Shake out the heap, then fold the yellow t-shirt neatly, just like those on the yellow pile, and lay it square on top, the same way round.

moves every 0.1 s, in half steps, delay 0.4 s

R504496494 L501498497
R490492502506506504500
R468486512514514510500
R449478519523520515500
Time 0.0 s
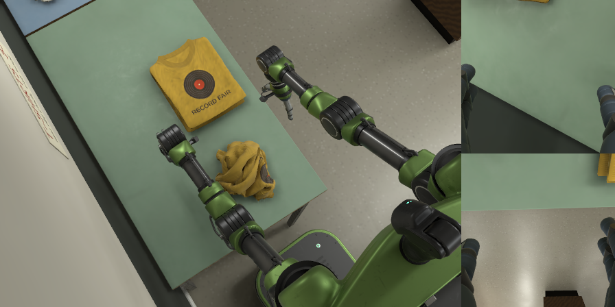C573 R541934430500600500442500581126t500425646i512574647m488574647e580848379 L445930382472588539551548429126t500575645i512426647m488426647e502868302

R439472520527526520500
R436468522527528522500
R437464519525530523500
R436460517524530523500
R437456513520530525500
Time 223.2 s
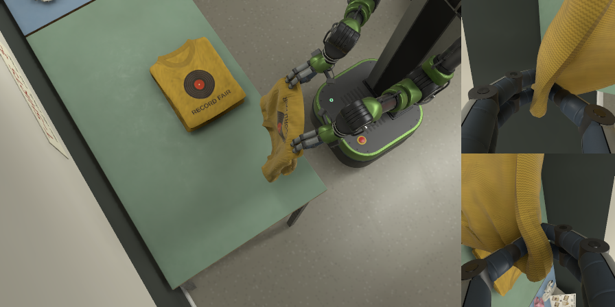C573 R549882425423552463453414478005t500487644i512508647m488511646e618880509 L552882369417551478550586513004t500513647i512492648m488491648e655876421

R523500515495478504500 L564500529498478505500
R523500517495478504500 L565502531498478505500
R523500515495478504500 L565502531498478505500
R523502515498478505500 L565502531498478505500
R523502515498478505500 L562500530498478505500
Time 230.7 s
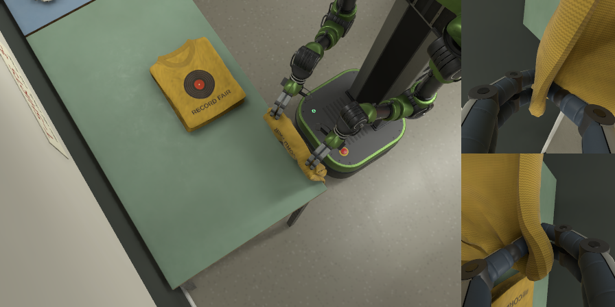C573 R539935418448541425477409467005t500487644i512508647m488511646e605937517 L569935370434541436529591529004t500512647i512492648m488490648e671937430

R479518489505500496500 L479518489505500496500
R470526483507500495500 L470524483506500493500
R467528480509500495500 L467528480508500493500
R467528480509500495500 L467528480508500493500
R467528480509500495500 L467530480508500493500
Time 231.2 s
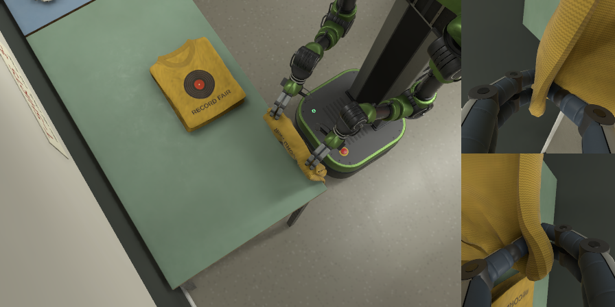C573 R538935417448541425476409466005t500487644i512508647m488511646e605937517 L569935369435541437530591529004t500512647i512492648m488490648e670937430

R467528480509500495500 L467528480508500493500
R468528482511500494500 L467528480507500491500
R465528481511500494500 L467528480505500492500
R465528481509500495500 L466528478506500493500
R467528480509500495500 L467528480506500493500
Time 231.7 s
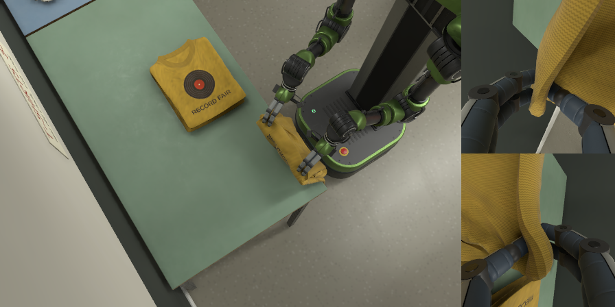C573 R531942413450548428472412461005t500487644i512508647m488511646e600936510 L561942365437548439534587534004t500512647i512492648m488490648e661937425

R467528480509500495500 L467528480508500493500
R467528480509500495500 L467528480508500493500
R465528481509500495500 L467528480508500493500
R464526479512500493500 L464526479509500490500
R464526479514500491500 L464524477510500488500
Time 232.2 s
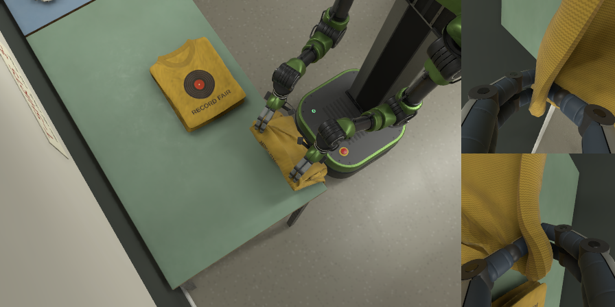C573 R525948409452554431469416456005t500487644i512508647m488511646e595935504 L555948361440554441539584538004t500512647i512492648m488490648e654936422

R462524478515500490500 L461522476512500487500
R461524476517500489500 L461522476514500486500
R461522476517500489500 L461522476514500486500
R461522476517500489500 L461522476514500486500
R462522478517500489500 L463522475514500486500t500483493i500514494m500512495
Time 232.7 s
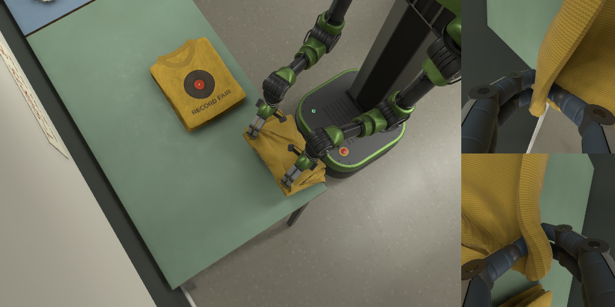C573 R517954405455562436464421450005t500487644i512508647m488511646e589932497 L548954357444562445544579543004t500512647i512492648m488490648e645934417

R461522476515500490500 L463522475514500486500t500484493m500511495
R461522476515500490500 L463522475514500486500
R461522476515500488500 L461522476514500486500t500482492i500515494m500513495
R462520478515500490500 L461520476512500487500t500483492i500514494m500512495
R464518477514500491500 L461520476511500489500
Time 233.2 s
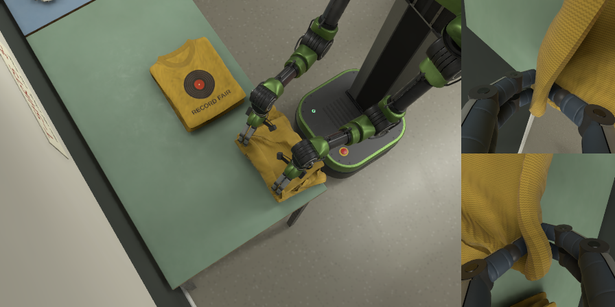C573 R509959400460572443459431441005t500487644i512508647m488510646e579926487 L539959352450572451552569550004t500513647i512492648m488491647e633929410

R464518477512500493500 L461518476509500490500t500481491i500516493m500514494
R464518477511500494500 L464516477508500493500t500478490i500517492m500515493
R474512486 L475510484506500493500t500476488i500519491m500517492
L488506492t500474487i500521490m500518492
Lt500480490i500516492m500514494
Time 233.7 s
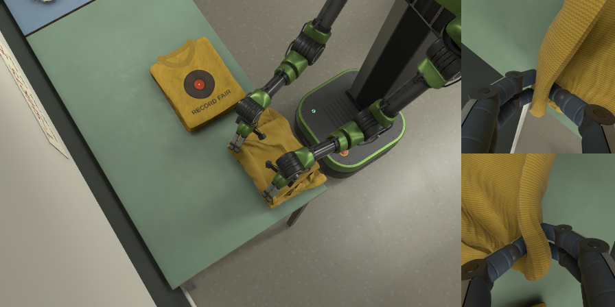C573 R501964394466580451454440434005t500487644i512508647m488510646e570916477 L531964347457580458557560556004t500513647i512493648m488491647e621921403

R501498502 Lt500484493i500513495m500510496
hold
hold
hold
hold
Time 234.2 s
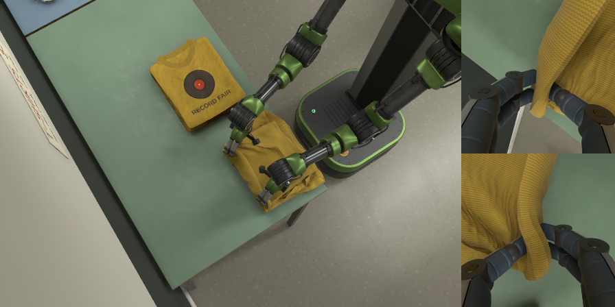C573 R497966392467583454453444432005t500487644i512508647m488510646e564909471 L527966344460583461559556558004t500513647i512493648m488491647e615915398

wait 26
R501500504t500519491i500483492m500485494 Lt500486494i500511495m500508497
Rt500507496i500497496m500497497 L501500502t500497497i500500498m500499499
R501502504t500491500i500514499m500512500 L501502502t500510499i500486499m500487500
R501502502t500484501i500518500m500519501 L501504502t500515499i500483499m500482500
R501504502499500498500t500482502i500521500m500519501 Lt500516500i500480499m500482500
Ri500514500m500512501 L501502502t500509500i500489500m500490500
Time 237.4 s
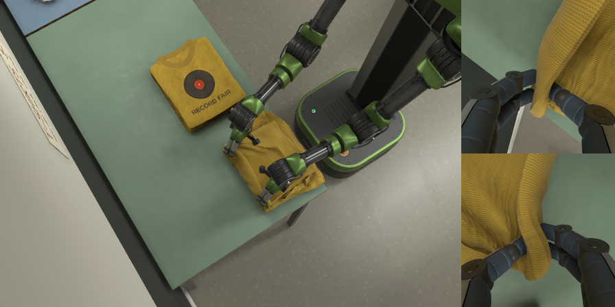C573 R497966392467583454453444432005t500486644i512508647m488510646e564909471 L527966344460583461559556558004t500513647i512493648m488491647e615915398

R503502501t500496500i500506500m500504500 L503502501t500503500i500495500m500497500
R503502501i500501500 L503502501
Rt500501500i500499500m500499500 Lt500499500
Rt500501500
hold
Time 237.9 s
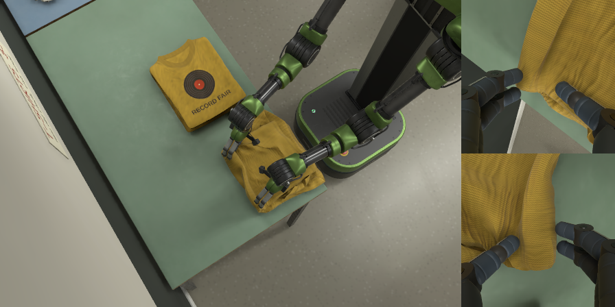C573 R497967392468583454452444432042t500470646i512529646m488529647e564909471 L527967344460583461559556558039t500529646i512474647m488473647e614915398

hold
hold
hold
R501498504
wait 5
R497486499502500499500 L496488500
R492476496 L492476496502500499500
R489466493504500499500 L487468494
R487464494 L486466492503500497500
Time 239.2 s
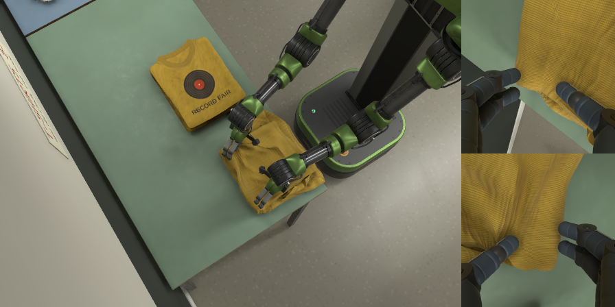C573 R497968392468583454452444432042t500470645i512530646m488529647e564909471 L527968344460583461559556558038t500528646i512473647m488473647e615915398

R487464494504500499500 L486464492503500497500
R487464494 L489464493
R490462497500500500500 L493462494500500500500
R494460500496500501500 L499462496497500503500
R498460505495500504500 L501460497496500506500
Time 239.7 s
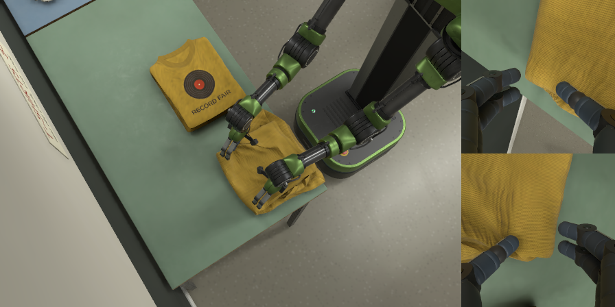C573 R495963391469584456452446431042t500470645i512530646m488529647e562906469 L525963342461584462560554559038t500528646i512473647m488473647e612913397

R500460506493500505500 L504458499494500507500
R500460506491500505500 L504460499494500507500
R500460506491500505500 L506460498494500507500
R498462507491498505500 L506460498494500507500
R500464506493498505500 L506462498492500507500
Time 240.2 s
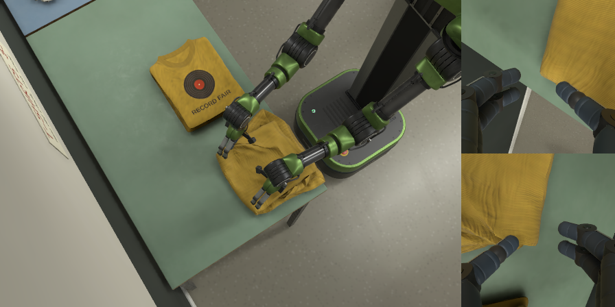C573 R493956390468583455452445432042t500470645i512530646m488529647e560904468 L524956341460583461559556558038t500528646i512473647m488473647e610911396

R500472506495500504500 L504472499
L503484501
hold
hold
hold
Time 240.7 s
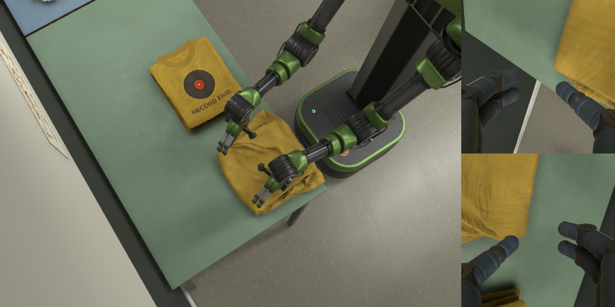C573 R493948391466580450455439435042t500470645i512530646m488529647e562907471 L525948340456579458557561556038t500528646i512473647m488473647e612913396

R503490501493512503500t500499500m500501500 L509492501502492506500t500503500i500497500m500497500
R504482500486524503500 L516486503505484513500
R508474499480532503500 L522480502509476518500
R509470501478536504500 L525476504510474520500
R512470504477538502500 L526476505510472522500
R514470508477538502500 L528476507510474522500
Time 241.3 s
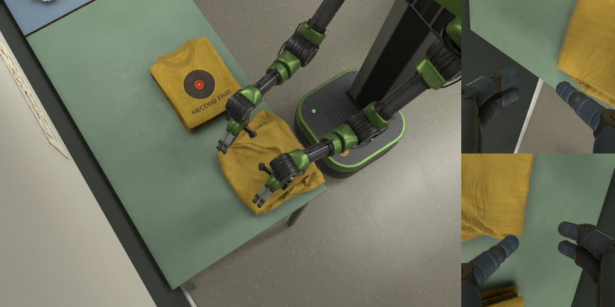C573 R493947391463578450453437438043t500470645i512530646m488529647e562908471 L525947340455578457554562556041t500529646i512472647m488472647e613913397

R517470511478538499500 L529476508512474521500
R518470513478536498500 L529476510511474519500
R520468514477536496500 L530476512513474519500
R523470517477536496500 L533476513513476519500
R526470518476536494500 L533476515513476519500
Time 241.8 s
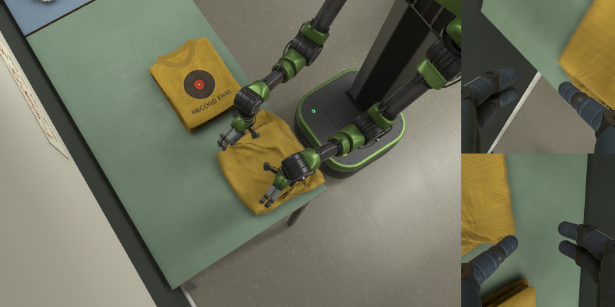C573 R494941391448570450441429461043t500469645i512530646m488530647e567913475 L530942341453575453534564569044t500531646i512470647m488470647e619918398

R529470519476534494500 L534474517513476519500
R529470521476534492500 L535474519515478518500
R532472524475534490500 L536472521515478518500
R535472525474534488500 L538474522517478517500
R538472527476532488500 L537472525517478517500
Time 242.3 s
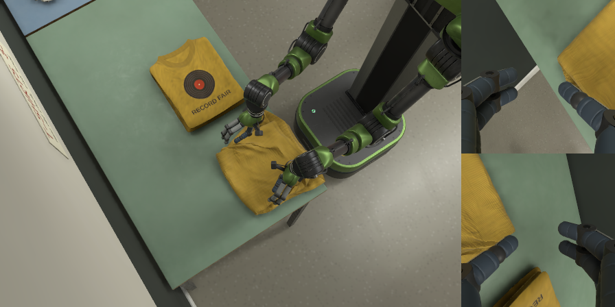C573 R498935394438564454433427489043t500469645i512530646m488530647e572919479 L536938343452573452512560579044t500531646i512470647m488470647e625922400

R540472528476532488500 L538474528517480517500
R542472527475532486500 L539472530517480517500
R543474531475530484500 L539472530519482516500
R545474530476530481500 L540472532518482515500
R548476531476528481500 L540472534520484514500
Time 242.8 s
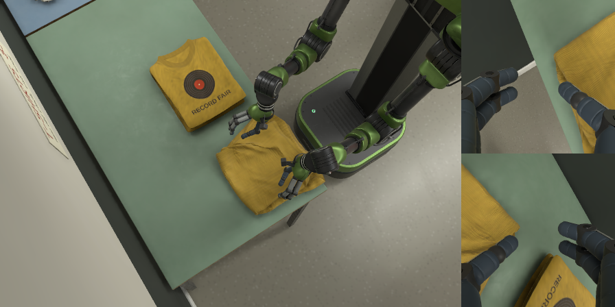C573 R505929399432561459428433518043t500469645i512530646m488530647e577923484 L543932347450572452492551586044t500531646i512470647m488470647e632926402

R552476530475528479500 L542472538520484514500
R552476532475528479500 L543470540520484514500
R555476533476526477500 L543470542520484514500
R558476534476526477500 L543470542520486514500
R560476535476524477500 L544470543520486514500
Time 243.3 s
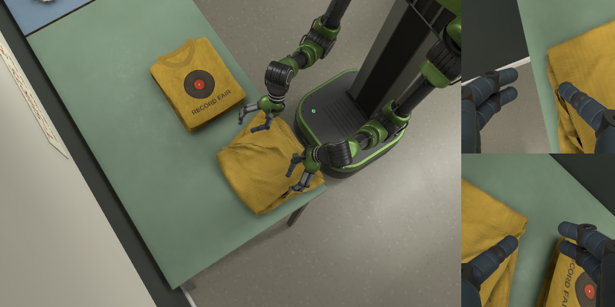C573 R513924405431563463428446544043t500469645i512530646m488530647e583927489 L551927353448573455476538589044t500531646i512470647m488470647e638930406

R562476535478522474500 L543470546519488512500
R564476534478522474500 L543470548521488511500
R566476533477520472500 L545468552521490511500
R568474534477520472500 L546468553521490511500
R569474536478520470500 L546468555521492511500
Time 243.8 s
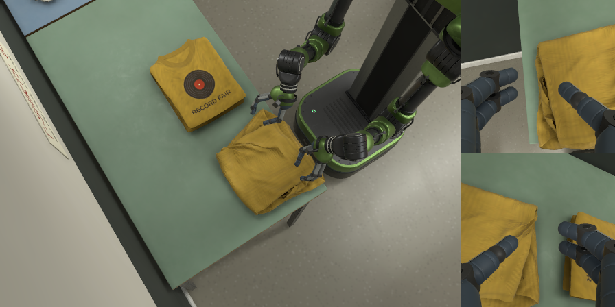C573 R525920411435567465431467564043t500469645i512530646m488530647e588931495 L559921361446574460464522590044t500531646i512470647m488470647e645933409

R566474535479518472500 L544470554521492509500
R550482524485512478500 L532478539515494507500
R529490515
hold
L503500503502500499500
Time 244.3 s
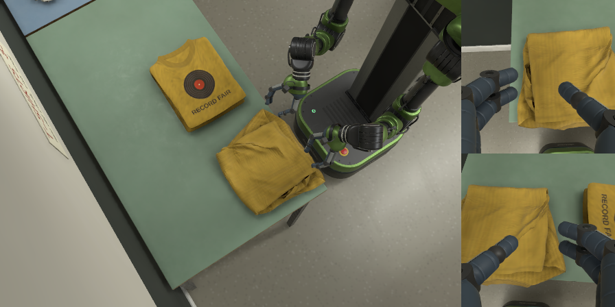C573 R538915418444573462437491577043t500469645i512530646m488530647e593934501 L568915372442575467456506590044t500531646i512470647m488470647e651935414

hold
hold
R496510501503496509500t500502500i500499500m500498500 L498510501493502498500t500497499i500502499m500503499
R490522502509490518500t500506499i500496499m500495499 L495524498487504499500t500493498i500505499m500505499
R488532502514486525500t500502500i500499500m500498500 L494536496480506497500t500497499i500502499m500502499
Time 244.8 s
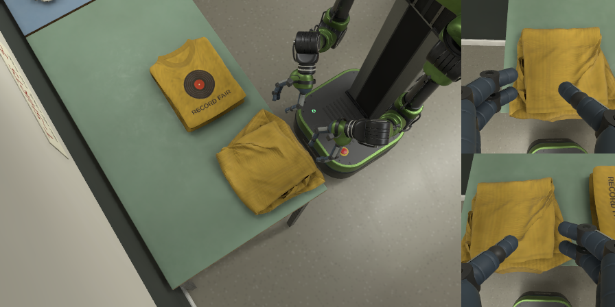C573 R543913420448576461440500580043t500469645i512530646m488530647e595935503 L571913375442575470454500589044t500531646i512470647m488470647e654935416

R488534502514484527500 L493540494478506498500t500501500i500500501m500500501
R488536502516484526500t500498501 L496540495475508496500i500499501m500499501
R490536502516482526500 L497540497477508496500t500502501
R491536503516482526500t500499500 L497542499476510494500
R493536503516480526500 L499542498476510494500
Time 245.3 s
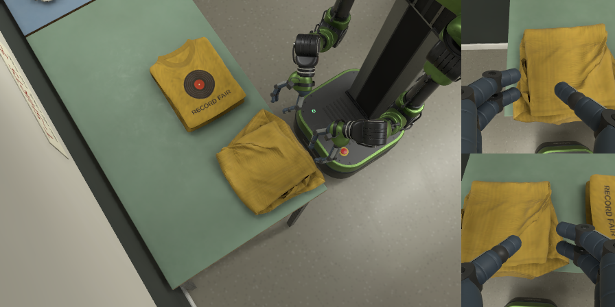C573 R542917420443573462436490576038t500473645i512528646m488527646e597935505 L570917374442574466456507590037t500527645i512473646m488473646e655936418

R495536504516480526500 L500542500474512493500
R497536503518478525500 L503542501474512493500
R499536503518478525500 L503542501474512493500
R499536503518478525500 L505542502474512493500
R501538504518478525500 L506540504473514491500
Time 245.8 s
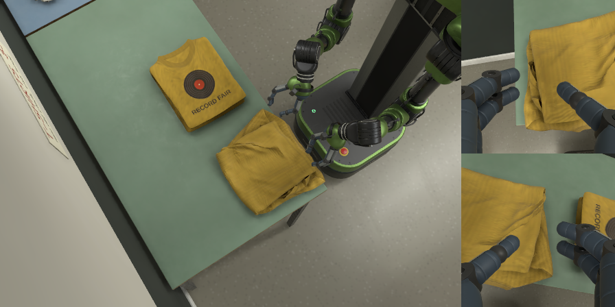C573 R539924420435566461431470566040t500471645i512528646m488528647e600936509 L569926373442570458463523590040t500529646i512472647m488472647e660937423

R501538504518476525500 L508540505475516490500
R503538503520476525500 L507542508474516488500
R506540504519474523500 L509542507474518488500
R508540504519474523500 L510542509472518489500
R510540505519474523500 L512540510472520489500
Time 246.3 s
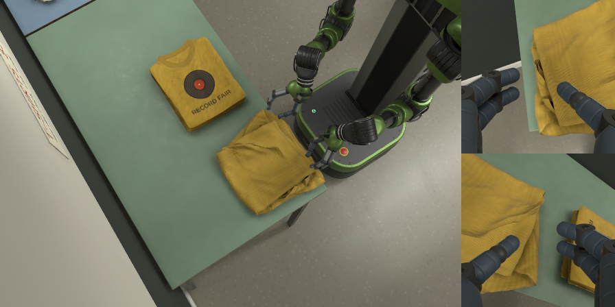C573 R538931420430559459429450550040t500471645i512528646m488528647e603937513 L570934373441564451472541587040t500529646i512472647m488472647e666937428

R510542505521474522500 L512540510474520486500
R513542506520472520500 L513542512474522486500
R513542506520472520500 L514542514474522486500
R515544507520470520500 L516542515474524486500
R517544506520470520500 L516540515473524484500
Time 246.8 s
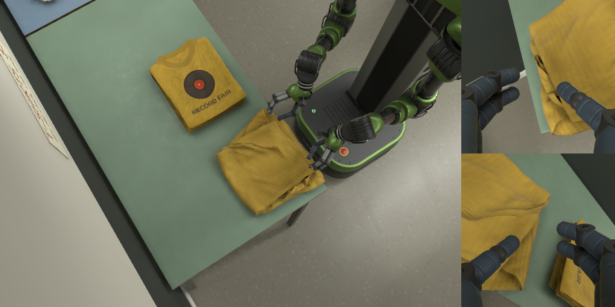C573 R539940421429553454432433529040t500471645i512528646m488528647e606937518 L572943374440559447487559580040t500529646i512472647m488472647e672937432

R520544508520470520500 L517540517473524484500
R521546509522470518500 L520542518475526484500
R521546511522468518500 L520542520475526484500
R522546513522468518500 L522542519474528482500
R525548514523466517500 L522542519474528482500
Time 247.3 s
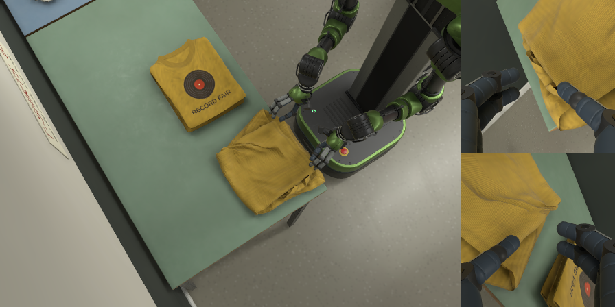C573 R542948421432550447439421505040t500471645i512528646m488528647e608937522 L574951377437555446506573568040t500529646i512472647m488472647e679936435

R526548514523466515500 L523540521474530482500
R527550516523466515500 L525540523476530481500
R528550517523466515500 L528542524476532481500
R529550519522468513500 L528540524478530481500
R523536515516476509500 L520528518484522485500
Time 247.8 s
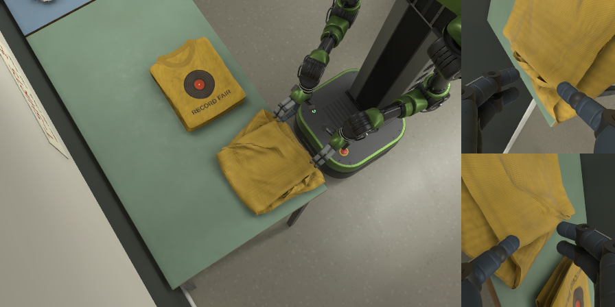C573 R547958423438550440451415480040t500471645i512528646m488528647e611937527 L578960381433553448526582551040t500529646i512472647m488472647e686935438

L512514510
hold
hold
hold
hold
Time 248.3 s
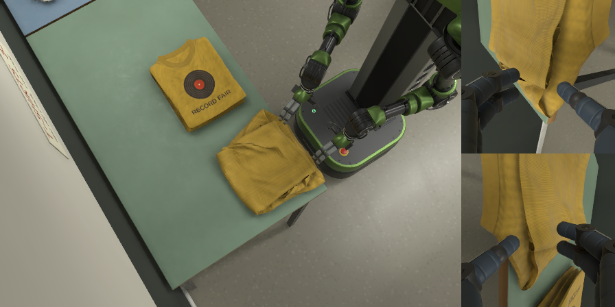C573 R552967426447554435465416459040t500471645i512528646m488528647e613937531 L583968385430555454545584531040t500529646i512472647m488472647e692933439

hold
R490502495505500496500 L493504494502500495500
R479506491510500492500 L486508484507500491500
R472510487513500489500 L479512478510500486500
R468510484515500488500 L476512475511500483500
R468512484517500487500 L476512475511500483500
R469510486517500487500 L478510476511500483500
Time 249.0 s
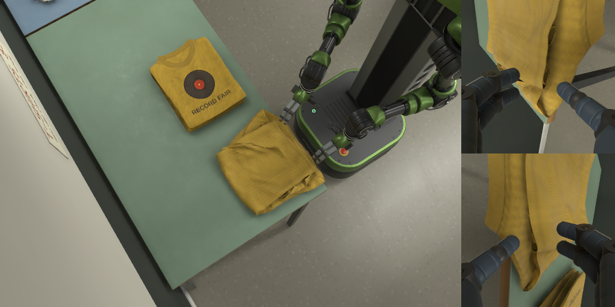C573 R552968426448556435465417456040t500471645i512528646m488528647e613937531 L583968385431556454547583531040t500529646i512472647m488472647e692933439

R474506486514500491500 L479506478508500486500
R478504487510500492500 L480504482507500491500
R481502488507500495500 L482502485504500494500
R483500489505500496500 L485502489504500494500
R489500493 L488500492
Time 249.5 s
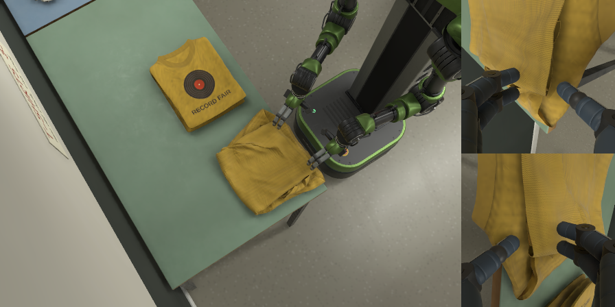C573 R545971423454567442458426448040t500471645i512528646m488528647e607937520 L578971380438567459556575536040t500529646i512472647m488472647e680936435

hold
hold
hold
hold
hold
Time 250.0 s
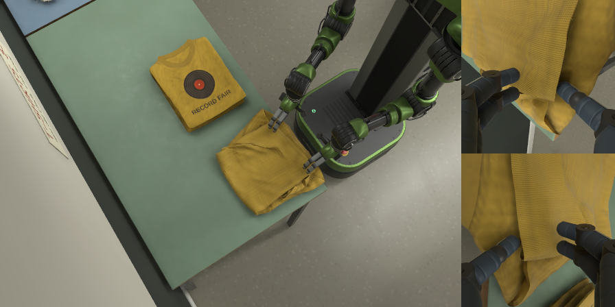C573 R542972420456571445456429445040t500471645i512528646m488528647e603937514 L575972377441571461559571539040t500529646i512472647m488472647e673937431

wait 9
R494498496 L495498498
R488498492 L490498495
R488498492
R492498495 L495498498
hold
L500498500
hold
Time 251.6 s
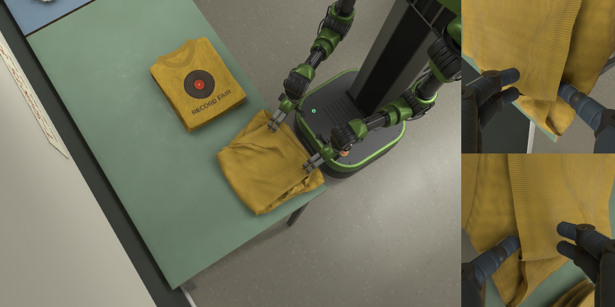C573 R541972420456571445456429445040t500471645i512528646m488528647e602937513 L574972376441571461559571539040t500529646i512472647m488472647e671937431

hold
hold
hold
R500500500
hold
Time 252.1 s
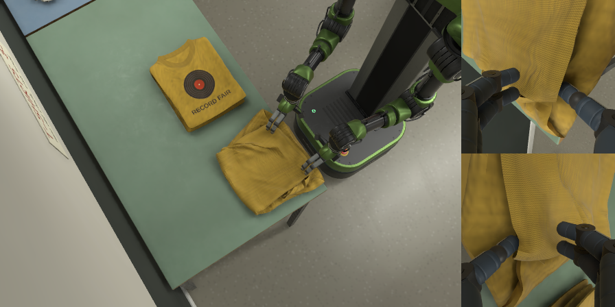C573 R539972419456571445456429445040t500471645i512528646m488528647e602936512 L573972376441571461559571539040t500529646i512472647m488472647e670937430

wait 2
Rt500505500i500495500m500495500 Lt500495500i500506500m500506500
hold
Rt500505500m500495500 Lt500495500i500506500m500506500
Rt500505500i500496500m500495500 Lt500495500i500506500m500506500
Rt500505500i500496500m500495500 Lt500495500i500506500m500506500
Rt500505500i500496500m500495500 Lt500495500i500506500m500506500
Rt500505500i500496500m500495500 Lt500495500i500506500m500506500
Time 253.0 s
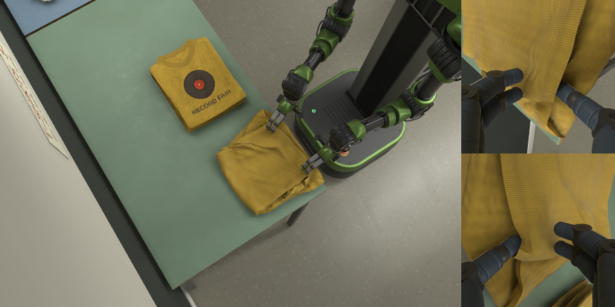C573 R539972419456571445456429445032t500475645i512524646m488524647e602936511 L573972376441571461559571539032t500525646i512477647m488477647e670937430

Rt500505500i500496500m500495500 Lt500495500i500506500m500506500
Rt500505500i500496500m500495500 Lt500495500i500506500m500506500
Rt500505500i500496500m500495500 Lt500494500i500506500m500506500
Rt500505500i500496500m500495500 Lt500494500i500506500m500507500
Rt500505500i500496500m500495500 Lt500494499i500506499m500507499
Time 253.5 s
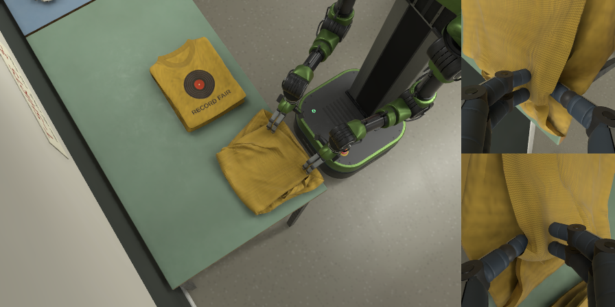C573 R539972419456571445456429445018t500483645i512519646m488516647e602936511 L573972376441571461559571539015t500518646i512486647m488486647e670937430

Rt500505500i500496500m500495500 Lt500494499i500507499m500507499
Rt500505500i500496500m500494500 Lt500495499i500507499m500508499
Rt500505500i500495500m500494500 Lt500498499i500507499
Rt500506500i500495500m500493499 Lt500496498i500503498m500504498
Rt500502500i500494500m500492499 Lt500486495i500509496m500511495
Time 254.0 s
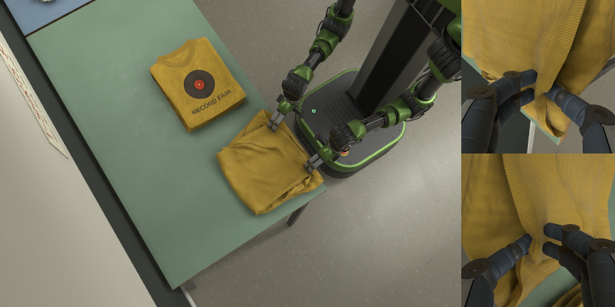C573 R539972419456571445456429445006t500489646i512514646m488511647e602936511 L573972376441571461559571539004t500513646i512492647m488492648e670937430

Ri500493499m500494498 Lt500477489i500515492m500516491
Rt500502498i500492499m500496498 Lt500472485i500520489m500521488
Ri500491499 Lm500521489
Ri500491498 Lt500474486i500520490
Rt500509497i500494497m500492497
Rt500518492i500488494m500486494
Rt500525487i500482490m500479490
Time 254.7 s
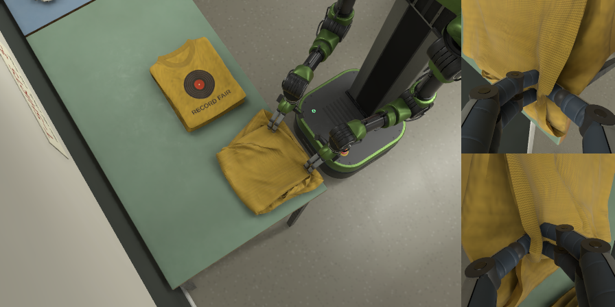C573 R539972419456571445456429445002t500489647i512509648m488508649e602936511 L573972376441571461559571539002t500513646i512494647m488494648e670937430

Rt500527485i500480489m500477489
Ri500480489
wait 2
R500484500 L500482500
R497468499 L497466499
R495454498 L495454498
R495448498 L495450498
R494446496 L495448498
R494448496 L495450498
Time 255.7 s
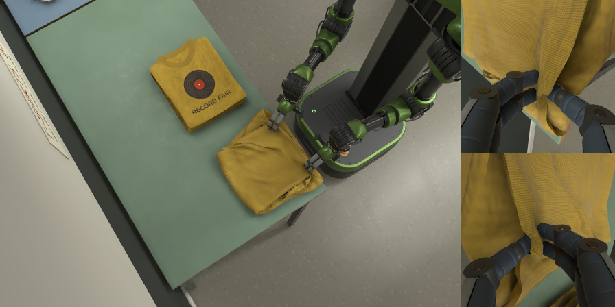C573 R539971419456571445456429445000t500490646i512507647m488508648e602936511 L573971376441571461559571539002t500512646i512494647m488494647e670937430

R497464499 L497462497
hold
hold
hold
hold
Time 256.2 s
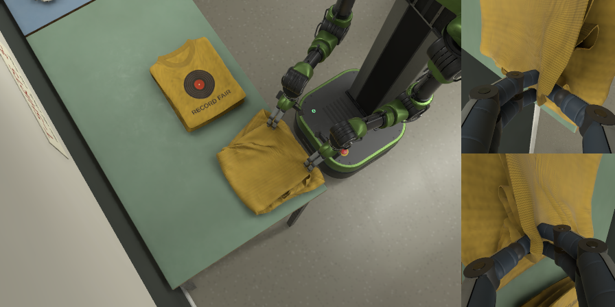C573 R538961418456571445456429445000t500490646i512507647m488508648e600936508 L571961375441571461559571539002t500512646i512494647m488494647e667937428

L501498502
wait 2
R501498502
R501496502 L501496502
R497476499495502504500 L495478498496502506500
R495454498490504508500 L489454493493504511500
R492436496485506512500 L483436489489506517500
R492428496482506515500 L481426488488506519500
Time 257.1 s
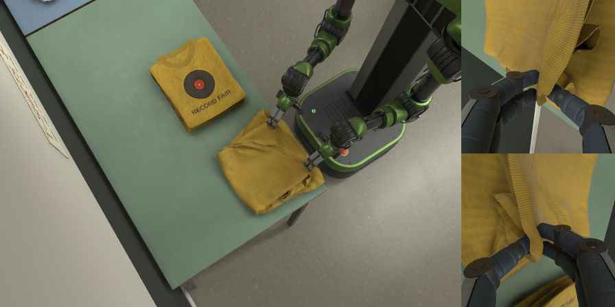C573 R538959418456571445456429445000t500490646i512507647m488508648e599936507 L571960375441571461559571539002t500512646i512494647m488494647e665937428

R490426497482506515500 L481424488488506519500
R490424495482506515500m500477488 L478422487488506519500
R484426491484506514500 L472424483488506519500
R476426488484506514500 L464426479489506517500
R470428483486508514500 L459428475489506517500
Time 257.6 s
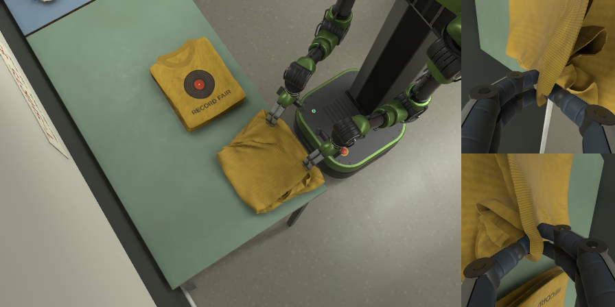C573 R536949417450563441459423452000t500490646i512507647m488508648e599936508 L568950373434563460554578533002t500512646i512494647m488494647e665937427

R468428482486508514500 L455428472489506517500
R467428480486506514500 L455428470491506516500
R469430480486506514500 L457430471491506516500
R478448487 L469448480494504513500
hold
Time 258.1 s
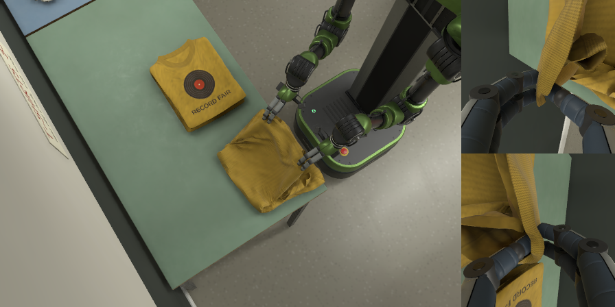C573 R531933414441550437466414463000t500490646i512507648m488508648e597935505 L560933368424550458544587524001t500512646i512494647m488494648e658937423

R497486499 L493486498
R500494500498500501500
R501496502498500501500
hold
hold
